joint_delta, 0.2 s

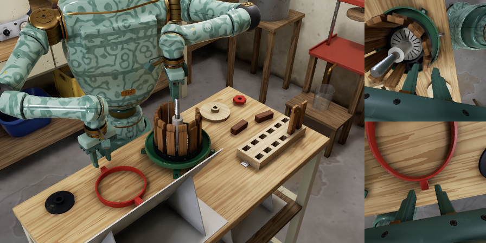R joints 73 42 -79 107 -145 110 8, 455 -181 58, 0 0 -100, 35 -94 0, 38. L joints 106 33 -92 120 130 -107 22, 390 101 196, 0 0 -100, -99 16 0, 26. Torso joints 315. Base. Camera 1391 -282 921, -73 30 -61, 39 92 -1

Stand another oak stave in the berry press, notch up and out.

R501499500500499501501500 L512561501498520485474500 B500500500
